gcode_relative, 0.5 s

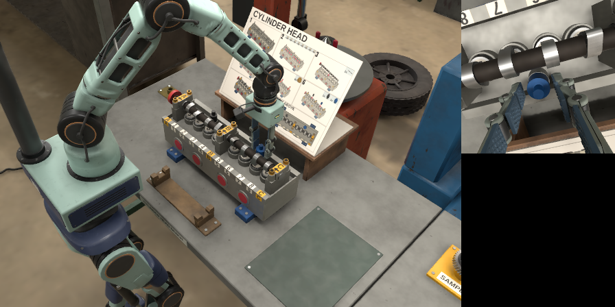R 463 -186 166, 0 0 -100, -3 100 0, 42. Base. Camera -248 -859 1120, 46 53 -71, 75 -66 0

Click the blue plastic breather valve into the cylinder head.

G91 G1 X-1.2 Y0.5 Z15.4 A0.0 B0.0 C0.0 S41.7
